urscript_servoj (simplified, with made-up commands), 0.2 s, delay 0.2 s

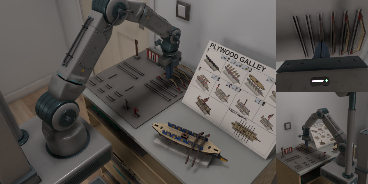R joints -3 41 -5 91 5 48 89, 623 -2 65, 0 0 -100, 100 -4 0, 3. Torso joints 529. Base. Camera -158 -674 840, 50 58 -65, 73 -68 -5
servoj([-0.0571, 0.7108, -0.0908, 1.5904, 0.0851, 0.8427, 1.5449])
rq_move(248)
set_torso([0.529])
set_base([0.000, 0.000, 0.0000])

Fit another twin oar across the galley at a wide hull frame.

servoj([-0.0597, 0.6858, -0.0947, 1.5812, 0.0833, 0.8768, 1.5462])
rq_move(255)
set_base([0.000, 0.000, -0.0005])
